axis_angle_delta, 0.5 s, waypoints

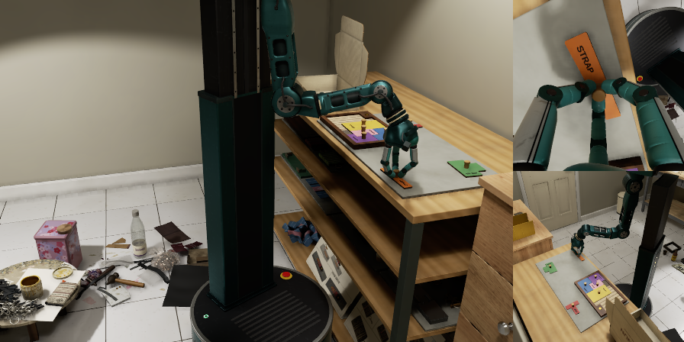R 370 213 30, 0 1 -100, -96 -29 0, 9, tips 0 -13 152, 11 7 152, -11 6 152. Base. Camera 1185 -946 675, -71 56 -42, 62 79 -1

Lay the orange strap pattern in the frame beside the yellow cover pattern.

position: 0.0 0.0 2.6; rotation: -0.65 0.46 0.61 0.4; gripper: 0.0; thumb: 0.0 1.5 -0.8; index: -1.9 -1.1 -1.2; middle: 1.9 -1.1 -1.3
base: 0.0 0.0 0.0
